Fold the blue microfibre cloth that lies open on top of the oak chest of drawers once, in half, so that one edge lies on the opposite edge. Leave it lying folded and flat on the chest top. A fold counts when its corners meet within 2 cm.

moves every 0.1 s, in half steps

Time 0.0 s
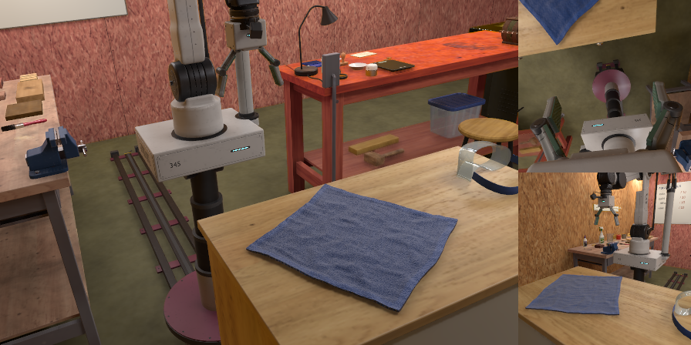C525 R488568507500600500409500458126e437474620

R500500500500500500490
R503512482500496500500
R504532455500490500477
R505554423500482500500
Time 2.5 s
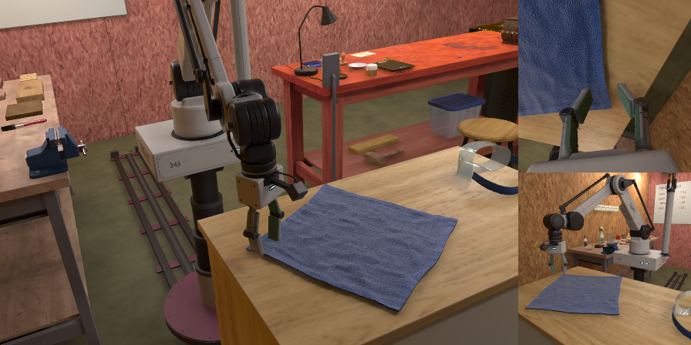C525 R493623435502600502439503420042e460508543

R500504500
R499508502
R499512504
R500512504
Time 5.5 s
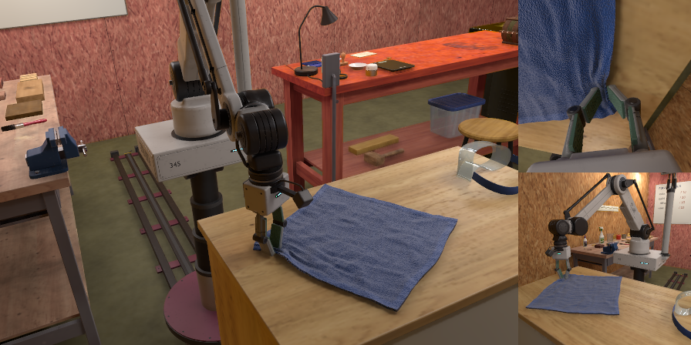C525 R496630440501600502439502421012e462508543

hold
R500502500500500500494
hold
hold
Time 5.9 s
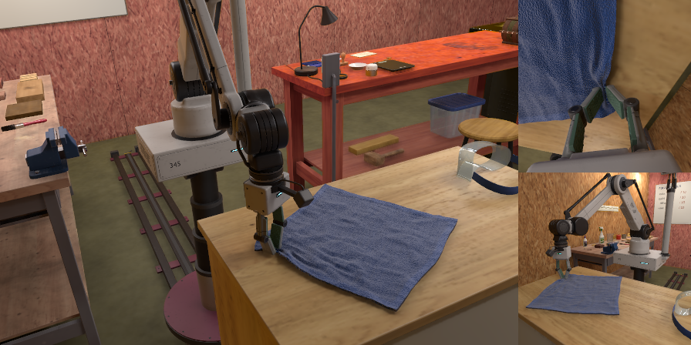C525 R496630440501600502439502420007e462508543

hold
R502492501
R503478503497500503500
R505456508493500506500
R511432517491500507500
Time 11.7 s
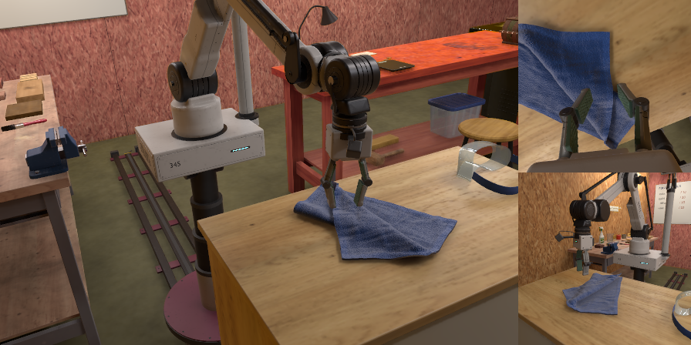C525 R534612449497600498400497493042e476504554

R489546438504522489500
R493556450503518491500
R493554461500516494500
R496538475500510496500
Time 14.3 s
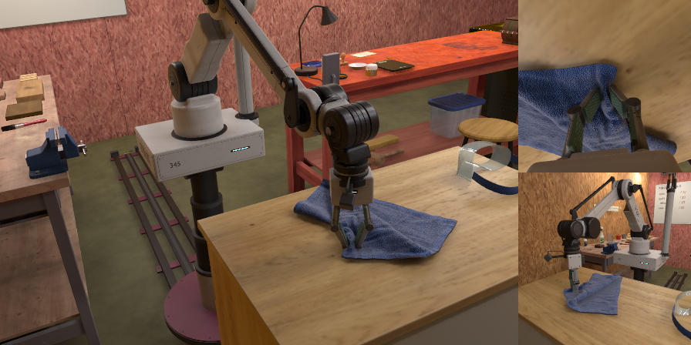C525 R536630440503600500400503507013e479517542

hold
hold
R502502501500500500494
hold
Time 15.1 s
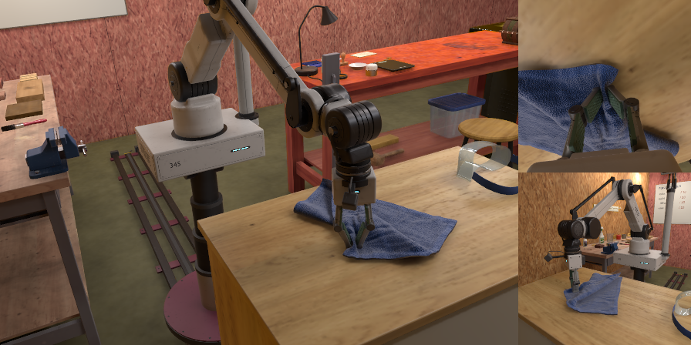C525 R537630441503600500400503507006e480517542

R515456506494484511500
R528440510491472512500
R543436516490464511500
R556440521489460513500
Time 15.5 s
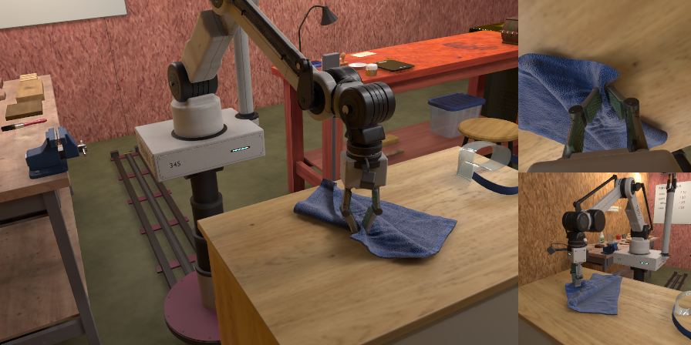C525 R541621442497600496400496493006e482514546

R564448524489458513500
R571458526490458515500
R577468529490458515500
R581478530492458516500
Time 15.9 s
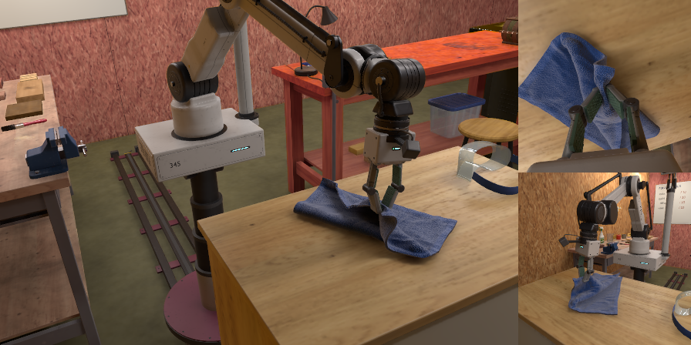C525 R553613446490599488406487469006e487513551

R583490531492458516500
R583502531492458516500
R583514531493460519500
R579526529493460519500
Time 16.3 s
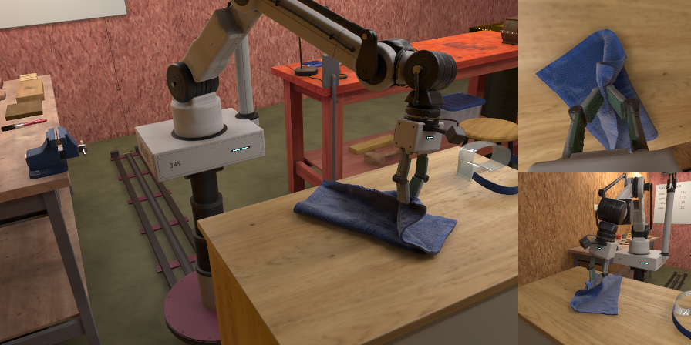C525 R567612451484597480418476448006e495516554

R571540526495460519500
R562554523495460519500
R547558517496466518500
R530556511497474514500
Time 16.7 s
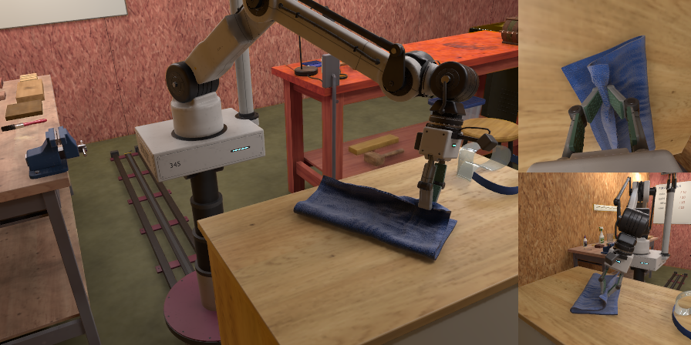C525 R578620455478594473436466432006e504523555

R516542508499484508500
hold
R502510501499498502500
hold
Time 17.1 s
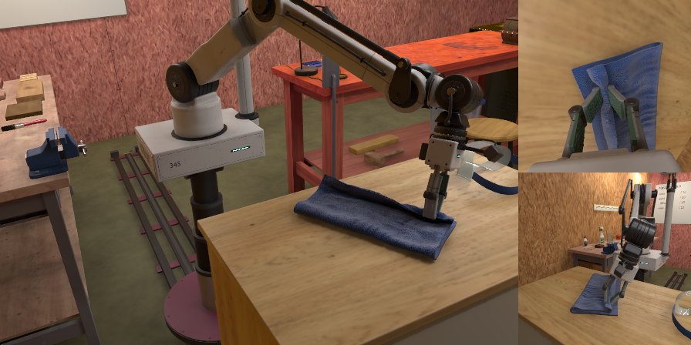C525 R580626456477593471442463428006e507526555

hold
hold
hold
R497496497
R493494491500500500510
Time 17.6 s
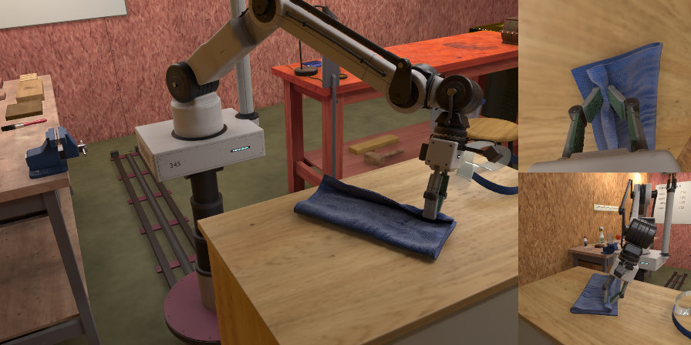C525 R580626456477593471442462428007e507526555

R490494488500500500509
R490494488500500500517
hold
hold
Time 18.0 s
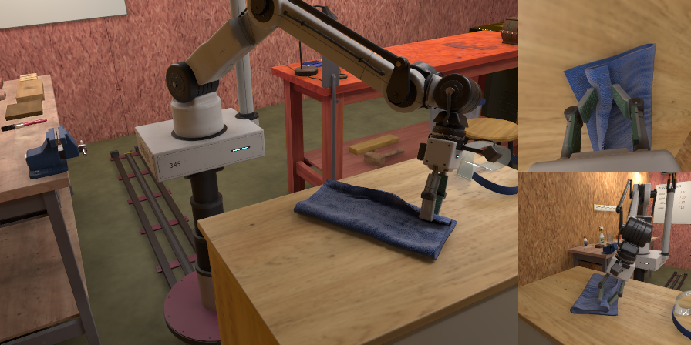C525 R578625454477593471442463428027e506526555

hold
R502500501
R513500518
R527500536
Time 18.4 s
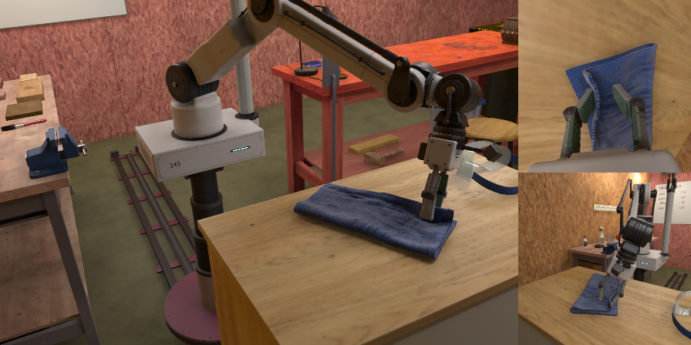C525 R579625456477593471442463428027e506526555

R540500553
R544496559500500500508
R542484558503500497500
R533466555507500494528
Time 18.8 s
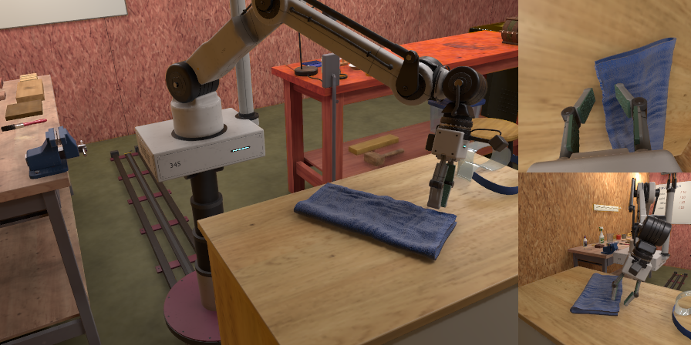C525 R587623465477593471442463428038e509524559

R515434546514498490500
R498406535520498486534
R486384527523498483500
R482380521523498483526
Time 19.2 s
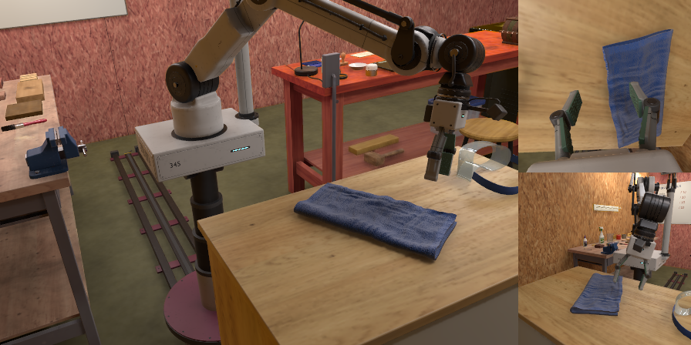C525 R587607471485597482440476424080e504516563

R484390520521498484500
R486410516518498487500
R490442511512498492500
hold
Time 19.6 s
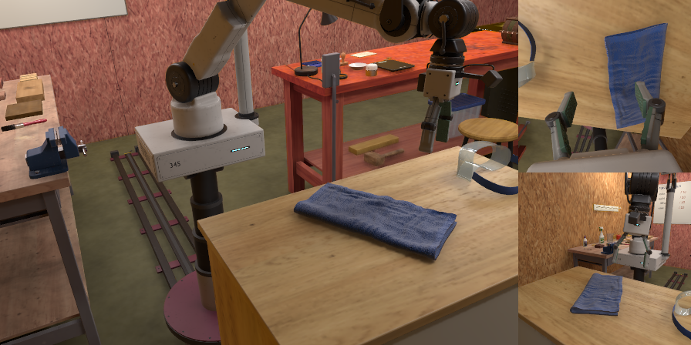C525 R584593474492599491440488421090e497509565

hold
hold
hold
hold
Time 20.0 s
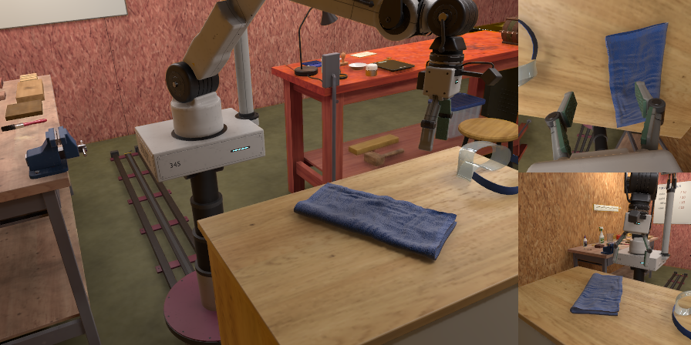C525 R584592474493599491440488421090e496508565

hold
hold
hold
hold
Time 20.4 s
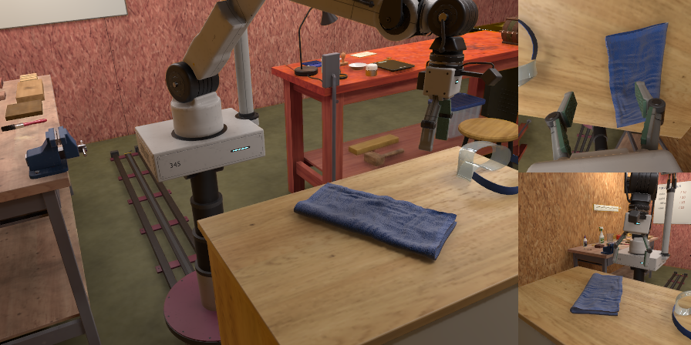C525 R584592474492599491440488421090e496508565

done
